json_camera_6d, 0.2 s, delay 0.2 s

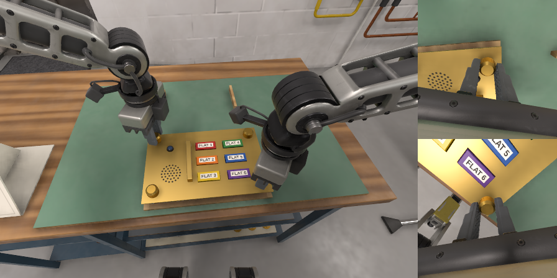R 115 80 411, 0 60 80, 45 -72 53, 24. L -131 -9 475, -1 60 80, 21 -78 58, 24. Base. Head 0 53. Camera 449, 0 -60 -80
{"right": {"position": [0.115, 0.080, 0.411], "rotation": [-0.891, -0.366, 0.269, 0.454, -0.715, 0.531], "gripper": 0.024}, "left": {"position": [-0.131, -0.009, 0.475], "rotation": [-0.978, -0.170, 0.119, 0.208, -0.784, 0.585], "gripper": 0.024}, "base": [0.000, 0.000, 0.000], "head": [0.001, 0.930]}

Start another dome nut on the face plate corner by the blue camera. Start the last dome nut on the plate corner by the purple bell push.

{"right": {"position": [0.115, 0.085, 0.416], "rotation": [-0.891, -0.367, 0.269, 0.455, -0.716, 0.530], "gripper": 0.001}, "left": {"position": [-0.131, -0.005, 0.482], "rotation": [-0.978, -0.170, 0.120, 0.208, -0.784, 0.584], "gripper": 0.001}, "base": [0.000, 0.000, 0.000], "head": [0.002, 0.930]}
